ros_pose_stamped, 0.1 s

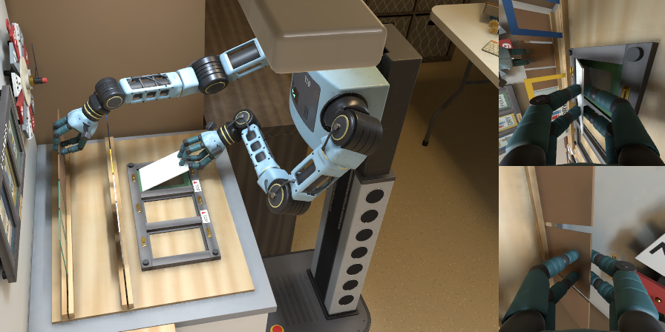R 764 -175 148, 69 0 -72, 72 0 69, 8, tips 19 -12 131, 19 12 132, -19 13 131, -19 -12 132. L 419 -125 81, 86 0 -51, -51 2 -86, 0, tips 19 6 131, 19 -7 130, -19 -7 130, -19 6 131. Base. Camera 628 1214 1233, -22 -72 -65, -97 24 6
right_pose: {position: {x: 0.7642, y: -0.1745, z: 0.1481}, orientation: {x: 0.657, y: 0.656, z: 0.263, w: 0.263}}
right_gripper: {position: 0.0081}
right_thumb: {thumb_x: 0.0186, thumb_y: -0.0121, thumb_z: 0.1313}
right_index: {index_x: 0.0186, index_y: 0.0122, index_z: 0.1318}
right_middle: {middle_x: -0.0186, middle_y: 0.0130, middle_z: 0.1312}
right_ring: {ring_x: -0.0186, ring_y: -0.0125, ring_z: 0.1318}
left_pose: {position: {x: 0.4193, y: -0.1252, z: 0.0814}, orientation: {x: -0.610, y: 0.621, z: -0.346, w: 0.351}}
left_gripper: {position: 0.0000}
left_thumb: {thumb_x: 0.0186, thumb_y: 0.0065, thumb_z: 0.1305}
left_index: {index_x: 0.0186, index_y: -0.0075, index_z: 0.1298}
left_middle: {middle_x: -0.0186, middle_y: -0.0072, middle_z: 0.1302}
left_ring: {ring_x: -0.0186, ring_y: 0.0063, ring_z: 0.1310}
base: {forward: 0.0000, left: 0.0000, turn_left: 0.000}

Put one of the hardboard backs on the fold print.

right_pose: {position: {x: 0.7647, y: -0.1746, z: 0.1478}, orientation: {x: 0.657, y: 0.656, z: 0.263, w: 0.263}}
right_gripper: {position: 0.0000}
right_thumb: {thumb_x: 0.0186, thumb_y: -0.0081, thumb_z: 0.1283}
right_index: {index_x: 0.0186, index_y: 0.0012, index_z: 0.1268}
right_middle: {middle_x: -0.0186, middle_y: 0.0050, middle_z: 0.1272}
right_ring: {ring_x: -0.0186, ring_y: -0.0015, ring_z: 0.1268}
left_pose: {position: {x: 0.4266, y: -0.1238, z: 0.0774}, orientation: {x: -0.619, y: 0.630, z: -0.335, w: 0.329}}
left_thumb: {thumb_x: 0.0186, thumb_y: -0.0013, thumb_z: 0.1269}
left_index: {index_x: 0.0186, index_y: 0.0016, index_z: 0.1259}
left_middle: {middle_x: -0.0186, middle_y: 0.0036, middle_z: 0.1254}
left_ring: {ring_x: -0.0186, ring_y: -0.0087, ring_z: 0.1230}
